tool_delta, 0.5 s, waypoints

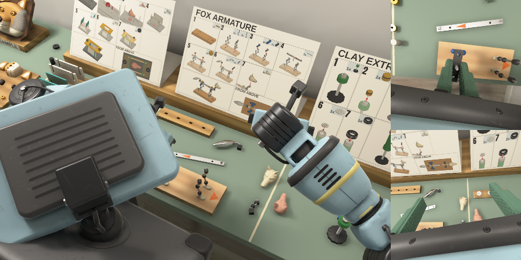R 185 672 590, 24 71 66, 94 0 -33, 110. L -116 843 651, 18 95 27, 82 1 -57, 13. Base. Camera 991, -2 76 65, 100 3 0

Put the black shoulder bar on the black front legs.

R500500500501501499500 L510608497504499491487 B501500500
